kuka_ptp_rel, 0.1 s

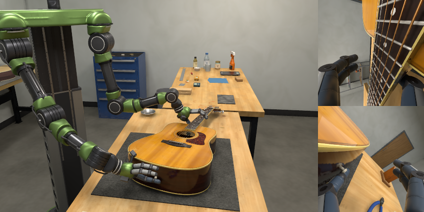R joints -14 36 47 52 -57 -28, 789 94 115, 76 65 -9, 44 -39 81, 101, tips 0 -59 146, 12 59 147, -12 59 147. L joints 44 4 104 1 -81 -4, 508 623 112, 70 60 -38, -30 -23 -92, 59, tips 0 39 145, 12 -38 147, -12 -37 147. Torso joints 699. Camera 1538 -411 741, -77 54 -34, 58 81 -2

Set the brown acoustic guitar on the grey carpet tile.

R: PTP_REL {A1 0.10, A2 0.72, A3 -1.71, A4 0.54, A5 0.47, A6 -1.00}
R: GRIP(103.3)
L: PTP_REL {A1 0.14, A2 0.12, A3 -0.56, A4 0.06, A5 0.40, A6 -0.14}
L: GRIP(54.3)
